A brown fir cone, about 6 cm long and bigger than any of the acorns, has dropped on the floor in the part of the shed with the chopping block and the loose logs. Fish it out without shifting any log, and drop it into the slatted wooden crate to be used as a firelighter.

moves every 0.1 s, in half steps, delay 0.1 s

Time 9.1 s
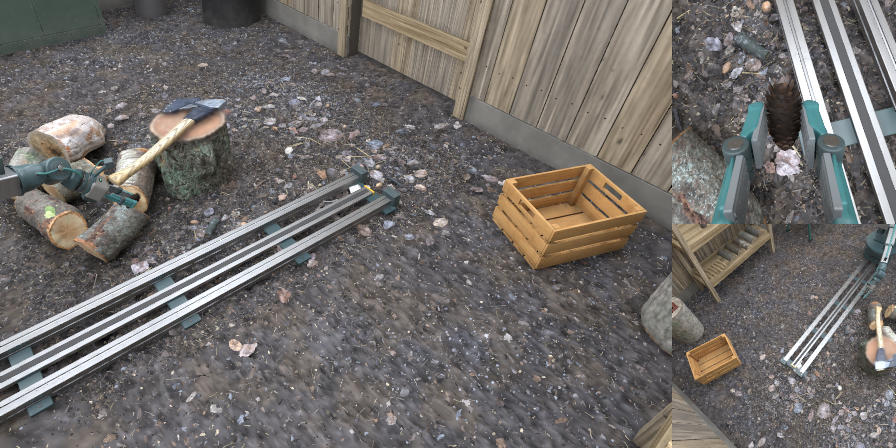C543 R354740529563571532545500411026e304693491

B550502483
B554503482
B558505480
B562506479
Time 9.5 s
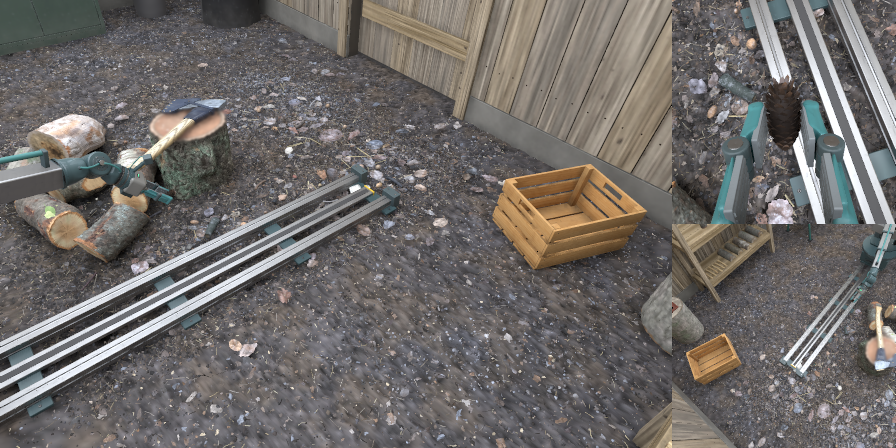C543 R382740535564571528540500408026e330693500

B565507479
B567508478
B569509477
B570511476
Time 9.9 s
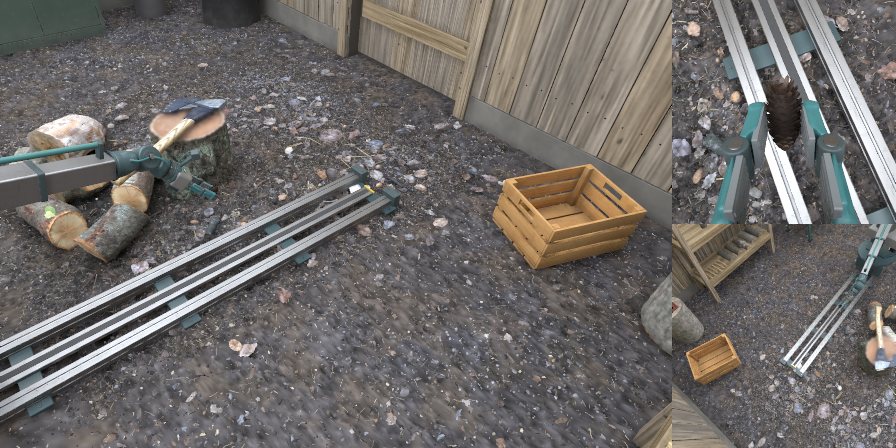C543 R416740542566571524534500406026e362693511

B571513476
B572514476
B572515476
B571516477
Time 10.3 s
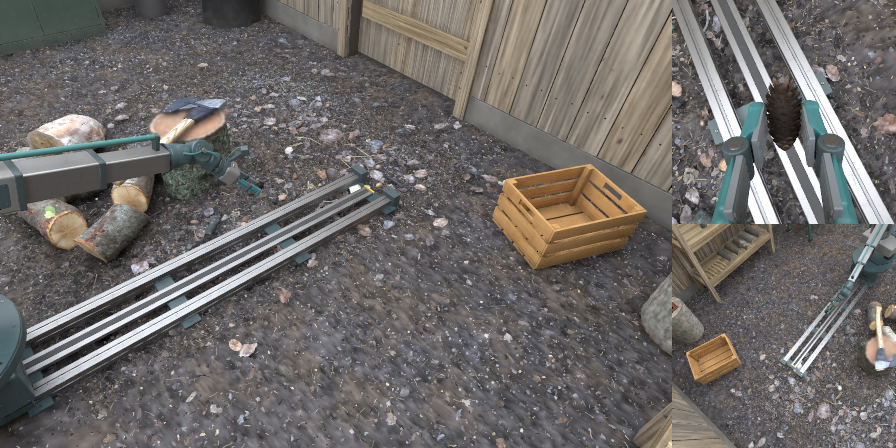C543 R452740550568571519527500404026e396693522

B569518477
B567519477
B565518477
B563519478
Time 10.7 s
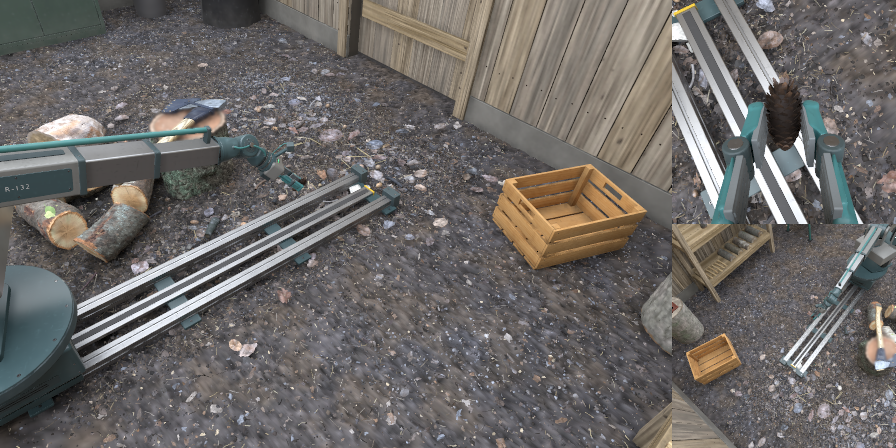C543 R486740556569571514520500402026e428693532

B560520479
B556520481
B552519482
B548518483
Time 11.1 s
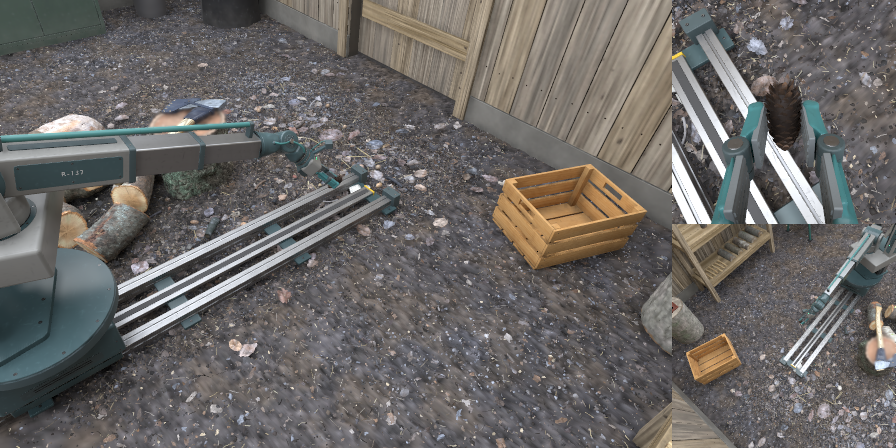C543 R514740561570571510514500401026e455693541

B544518484
B540516486
B535514487
B529513489
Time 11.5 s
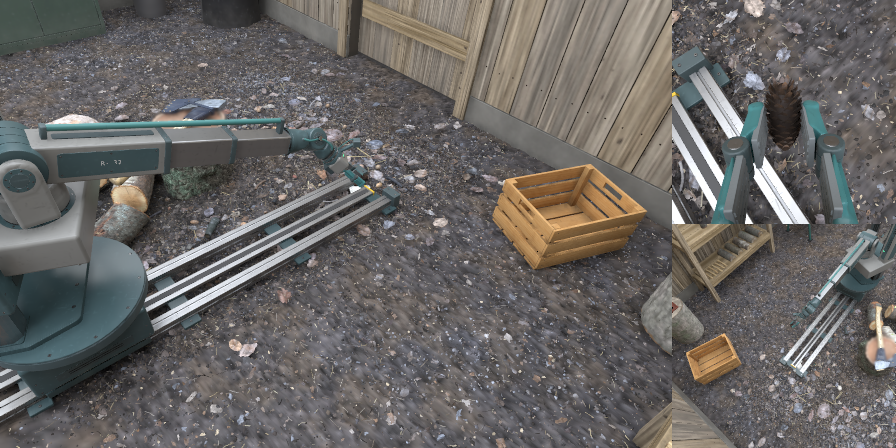C543 R534740563570571507509500400026e474693546

B524511491
B519509493
B514507495
B509504497
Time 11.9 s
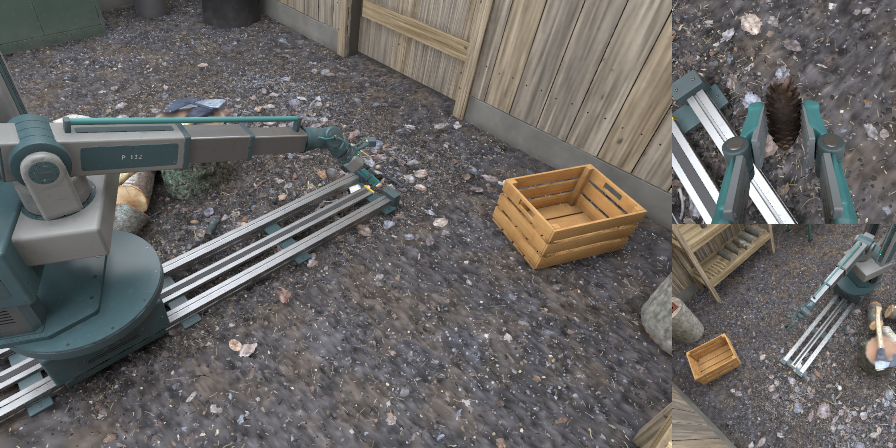C543 R544740565570571505507500400026e484693549

B504502498
B503502498
B507503497
B512505496
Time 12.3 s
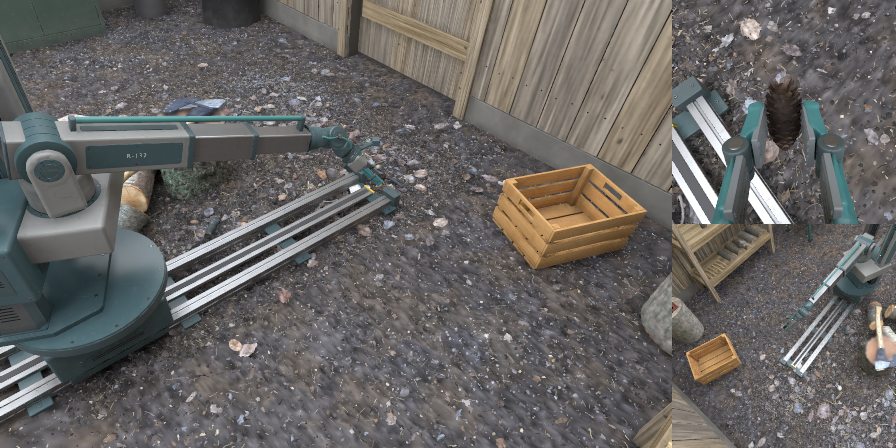C543 R547740565570571505506500400026e486693549

B518509494
B523512491
B528514489
B532516488
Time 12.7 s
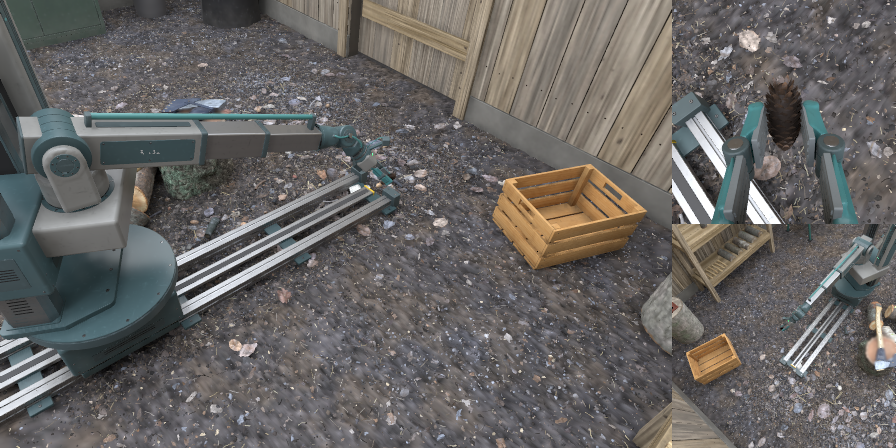C543 R557740566570571503504500400026e497693552

B536519486
B540521484
B544524483
B548527482
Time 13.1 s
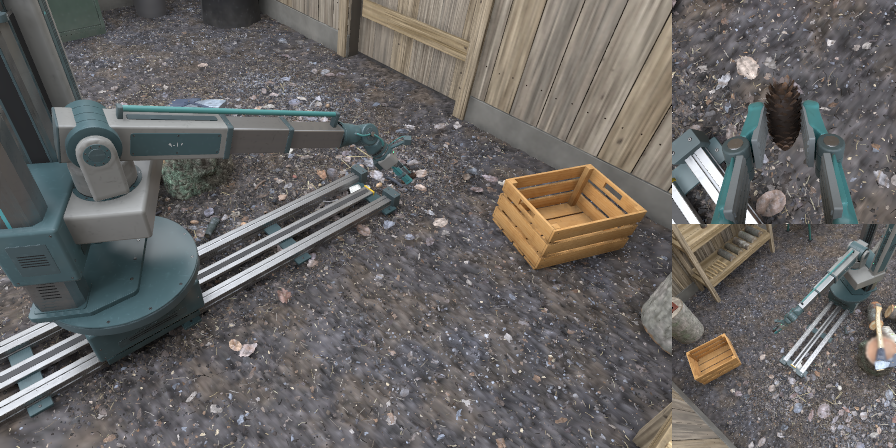C543 R577740569570571500499501400026e516693558

B551529480
B553532479
B555534478
B557536477
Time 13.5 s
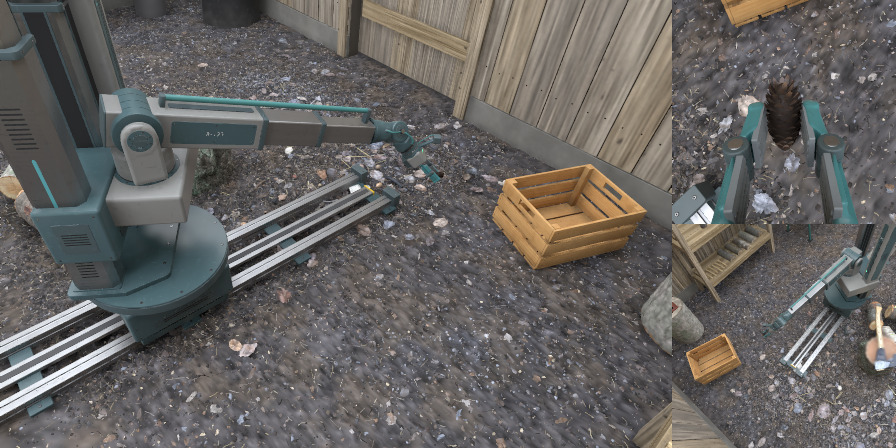C543 R603740572570571495493500400026e541693565

B557539476
B558541476
B559542476
B559543476
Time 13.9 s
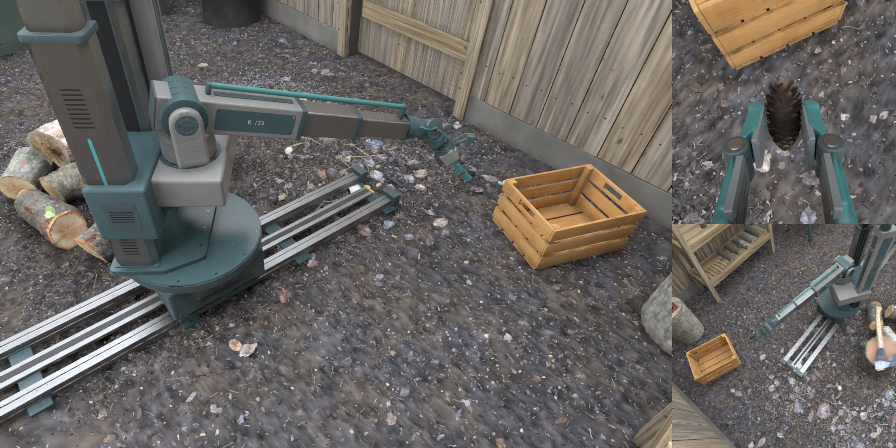C543 R632740575570571490485500401026e570693572

B558545475
B556546475
B555546476
B553546476
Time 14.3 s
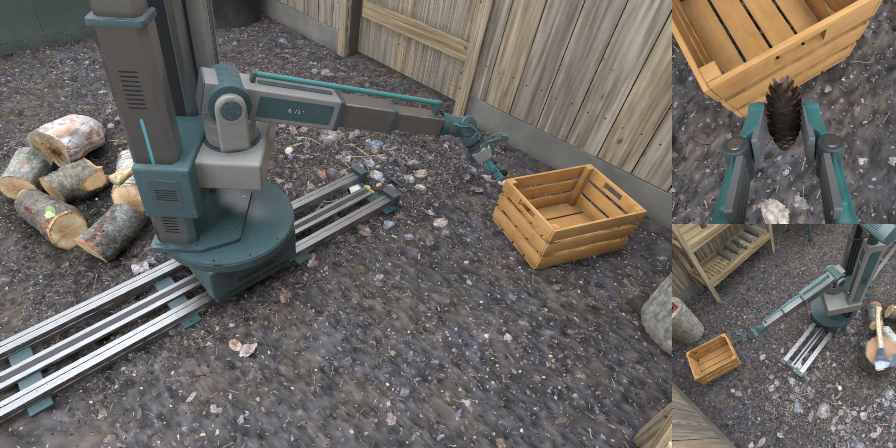C543 R661740578569571485478500402026e599693580

B550546477
B547545478
B545544479
B542542479
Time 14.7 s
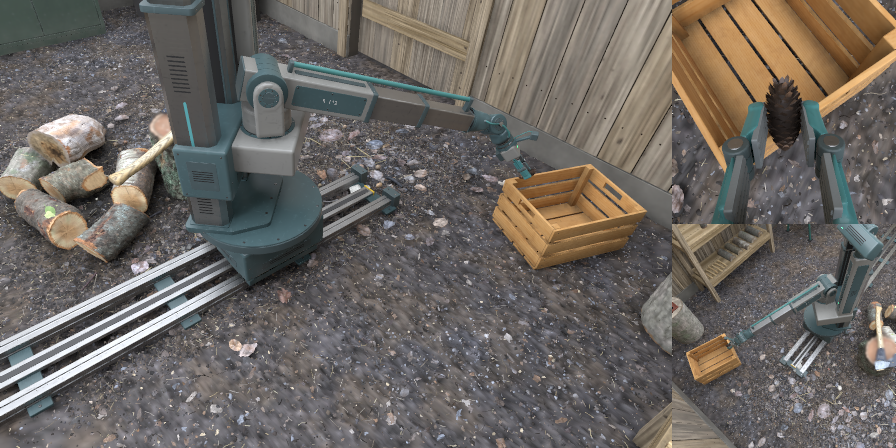C543 R686740580568571480471500404026e624693587

B539540481
B535538482
B532535484
B529532485
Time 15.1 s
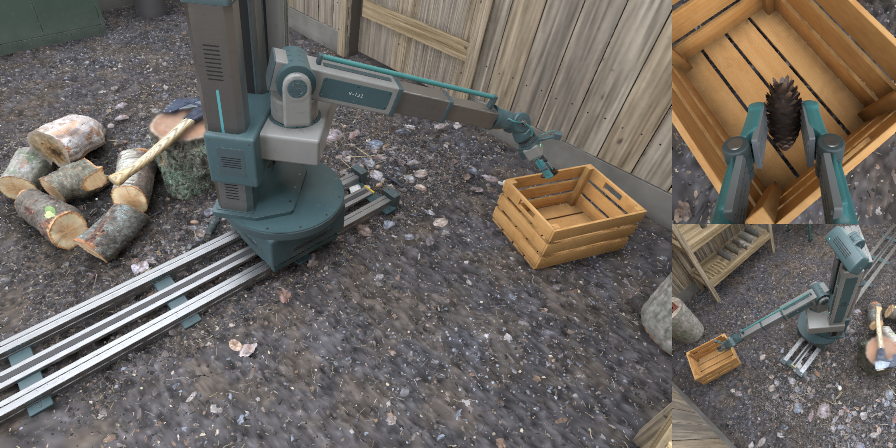C543 R705740582566571476466500406026e643693591

B524529487
B520525489
B517520491
B514516493
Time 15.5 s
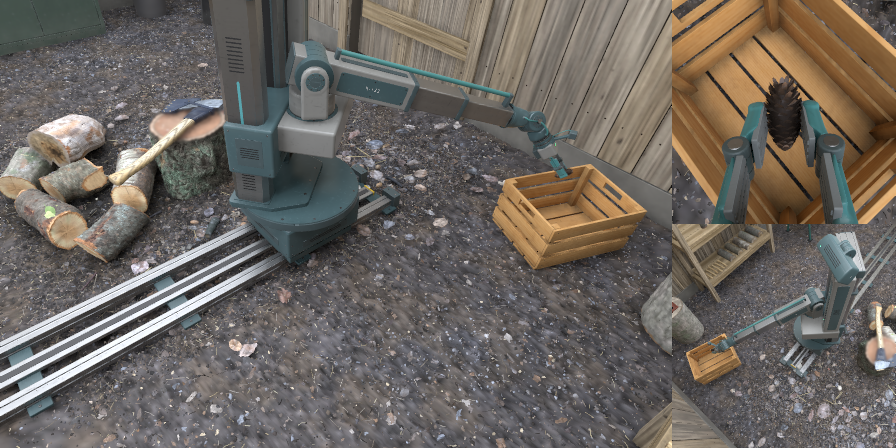C543 R716740583565571474463500407026e655693595

B510513495
B506508496
B503503498
hold
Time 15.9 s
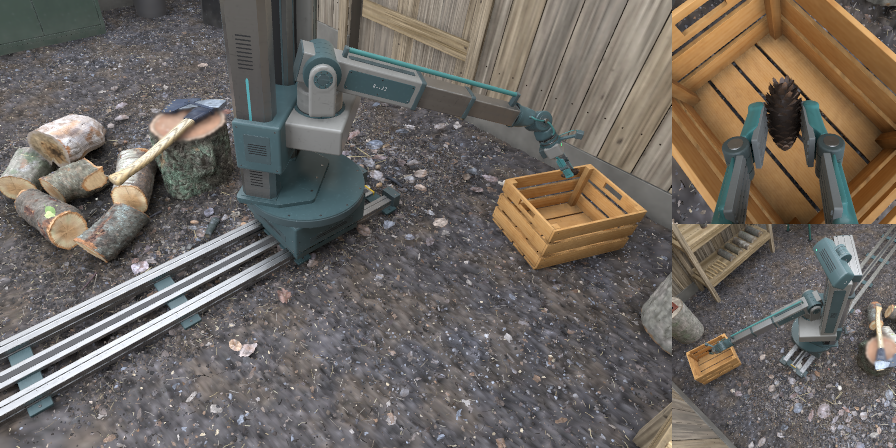C543 R720740583565571473462500408026e659693596

hold
hold
hold
R512516499
R524532496
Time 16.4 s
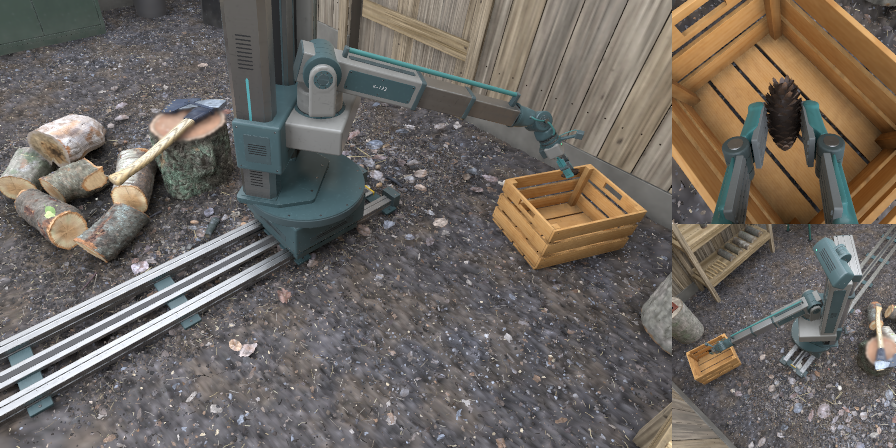C543 R720741583565571473462500408026e659694596

R539554493
R547568488
R551586483
R555596480
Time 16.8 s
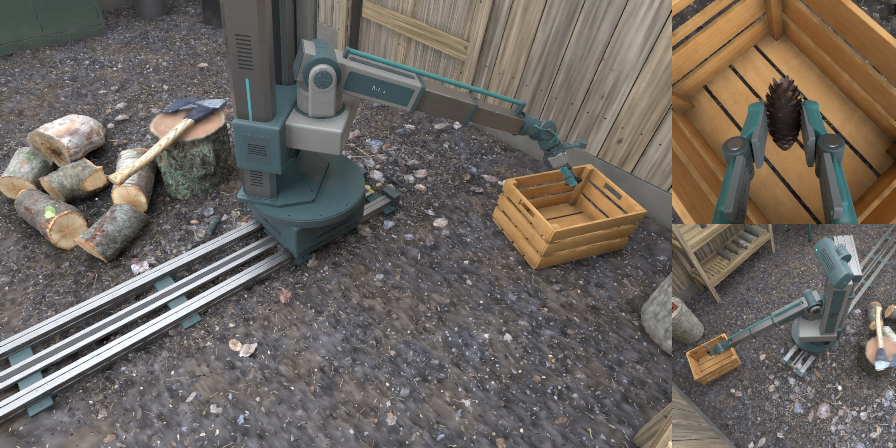C543 R728752581565571473462500408026e667704594

R556602481
R555604480
R554604478
R554604478
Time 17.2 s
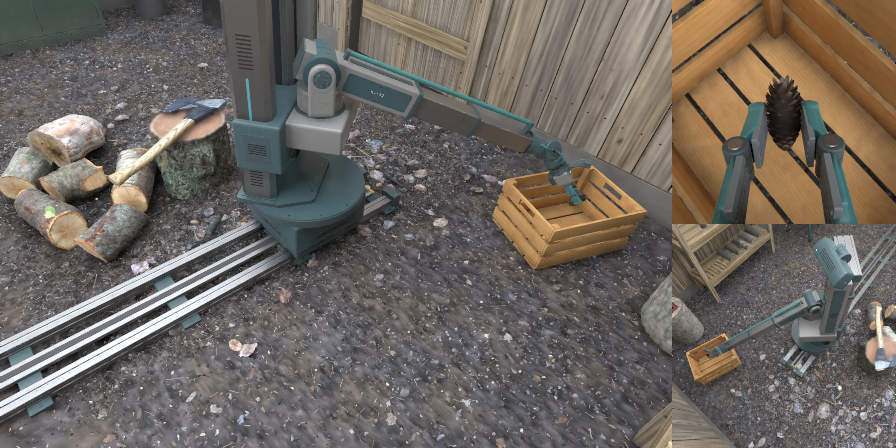C543 R738771577565571473462500408026e678721591

R554606478
R553604479
R548594479
R542582483
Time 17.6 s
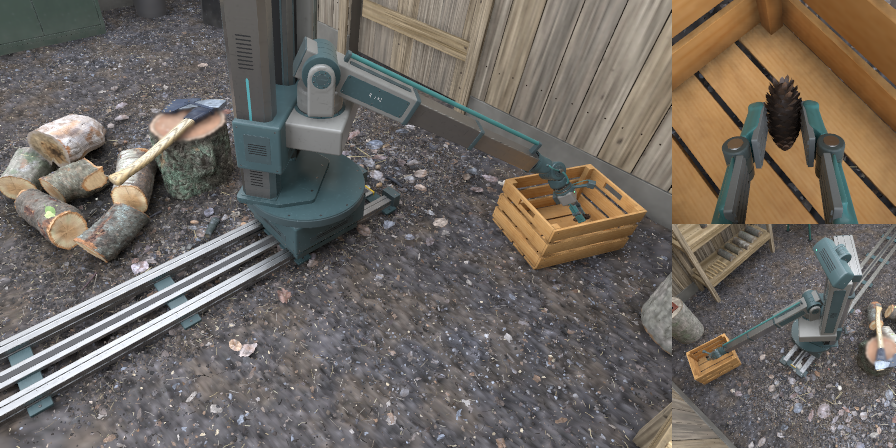C543 R748790573565571473462500408026e688739587

R534566486
R528554489
R520536492
R512522495
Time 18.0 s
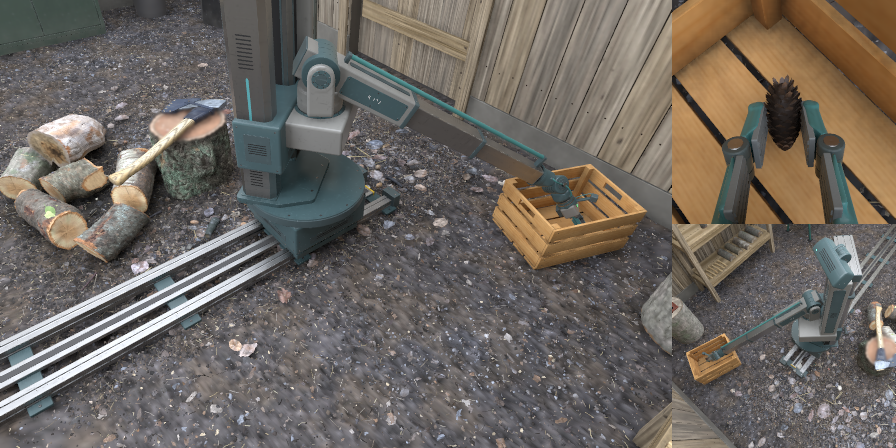C543 R753800571565571473462500408026e694749585

R505512498
hold
hold
hold
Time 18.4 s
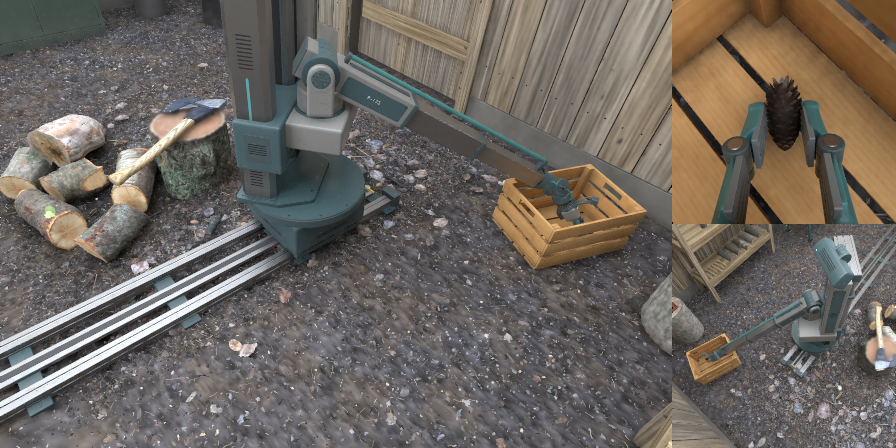C543 R754802570565571473462500408026e695750585

R500500500498500499530
R498496499498500499534
R490478502
R481456506500500500537
R470430512
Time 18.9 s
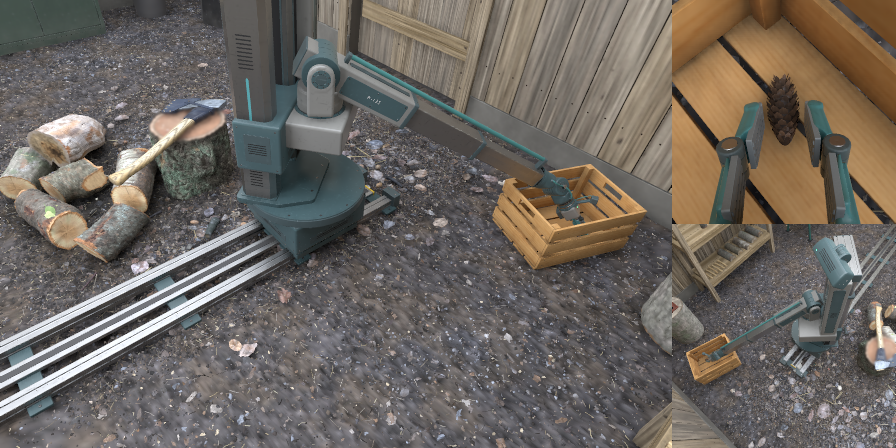C543 R753798571565570473462500408044e693747586

R462412517500500500523
R457394519
R453388519500500500503
R450384520
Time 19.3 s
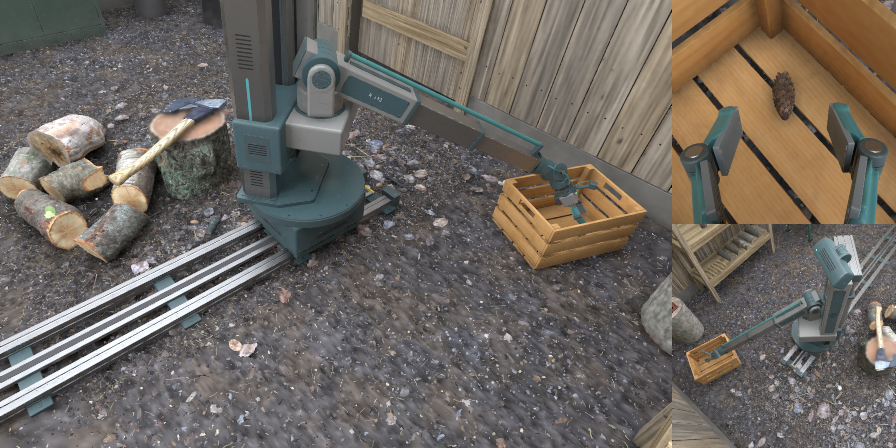C543 R745781574566570473462500408069e685731588

R449384521500500500504
R451382522
R452384521500502500504
R455392518
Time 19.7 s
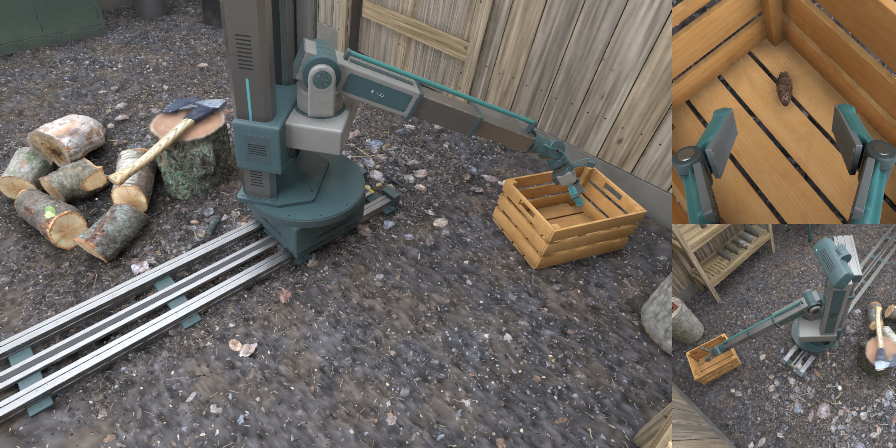C543 R736759578566570473462500408077e675711592

R459404515500500500503
R467424512
R475442510
R486466506
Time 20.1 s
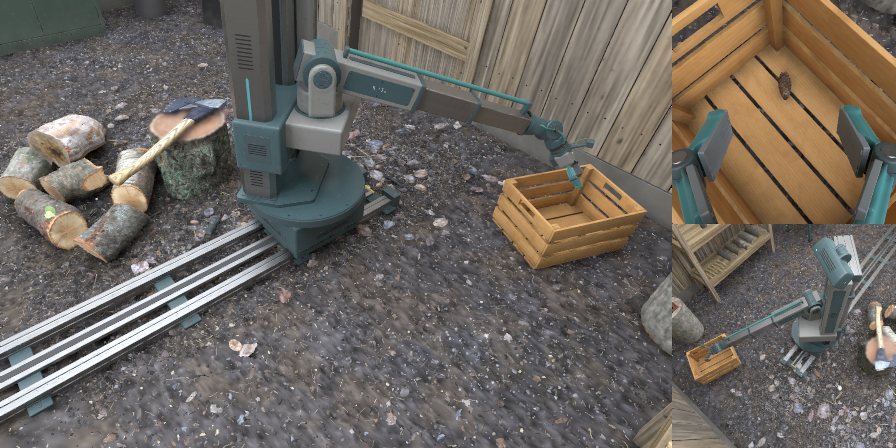C543 R730744581565570473462500408080e668697594

hold
hold
hold
hold
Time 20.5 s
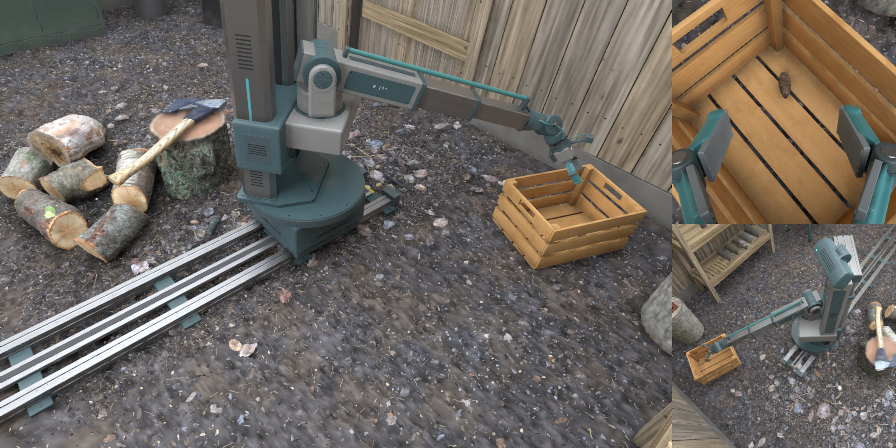C543 R729742581565571473462500408080e668696594

hold
hold
hold
hold
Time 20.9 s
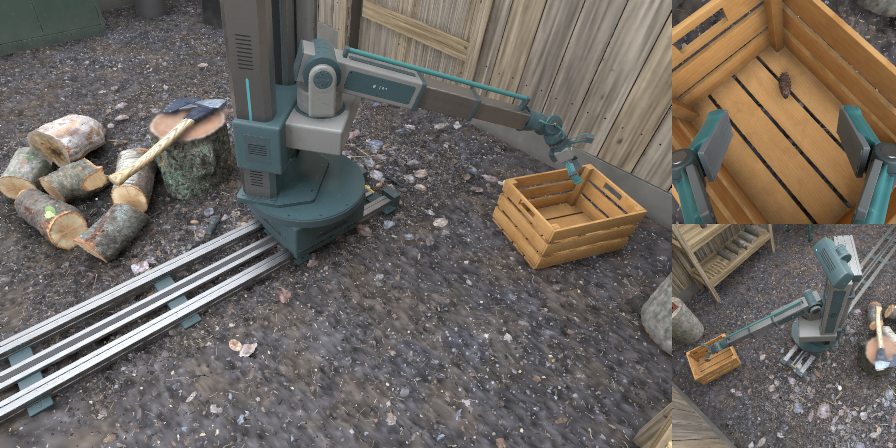C543 R729742581566570473462500408080e668696594

hold
hold
hold
hold
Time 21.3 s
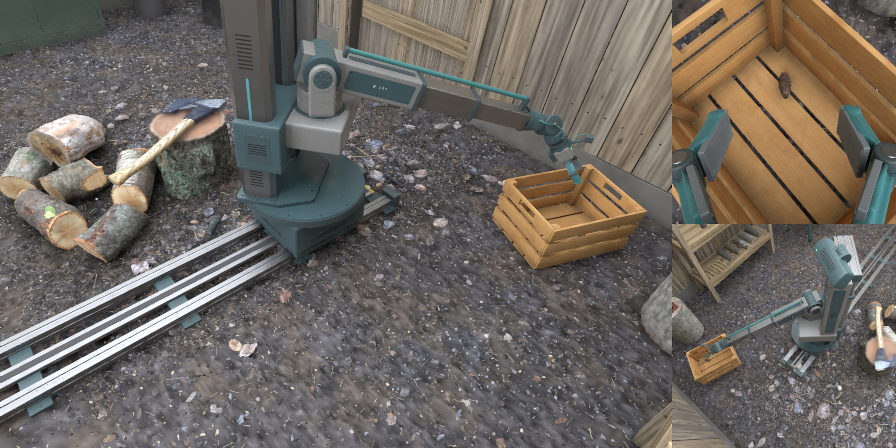C543 R729742581566570473462500408080e668696594

done
